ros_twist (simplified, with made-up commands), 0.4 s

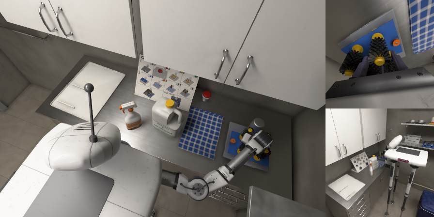R 593 -590 147, 29 -8 -95, 26 96 0, 62. Base. Camera 66 -243 1124, 51 16 -85, 34 -94 3

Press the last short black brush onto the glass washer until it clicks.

twist: {linear: {x: 0.002, y: 0.036, z: 0.113}, angular: {x: 0.00, y: 0.00, z: 0.00}}
gripper: {position: 0.062}
cmd_vel: {linear: {x: 0.000, y: 0.000}, angular: {z: 0.000}}
